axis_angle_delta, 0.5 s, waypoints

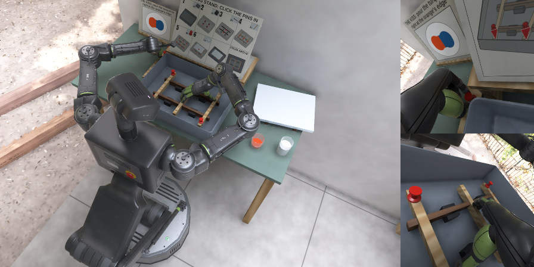R 454 -73 839, -3 1 -100, -55 83 2, 96, tips 15 -33 108, 21 126 110, 4 128 111, -13 128 108, -30 122 87. L 632 260 832, 11 -5 -99, -82 -57 -6, 2, tips 15 -35 125, 16 -59 126, 6 -43 74, -10 -40 66, -22 -39 59. Base. Camera -415 -462 2002, 51 21 -84, 46 -89 6

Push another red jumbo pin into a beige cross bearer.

right position: 0.1 -0.6 -1.9; rotation: -0.99 -0.14 -0.02 3.3; thumb: -0.1 0.4 0.3; index: 0.0 0.0 0.0; middle: 0.0 -2.6 1.0; ring: 0.0 0.0 0.0; little: 0.0 0.1 -0.1
left position: 0.1 0.0 2.2; rotation: 0.09 0.99 0.04 0.1; gripper: 0.0; thumb: 0.0 -0.5 -0.2; index: 0.1 0.6 -0.2; middle: 0.0 0.0 -0.5; ring: 0.0 0.0 -0.5; little: 0.1 0.0 -0.3
base: 0.1 -0.1 0.0
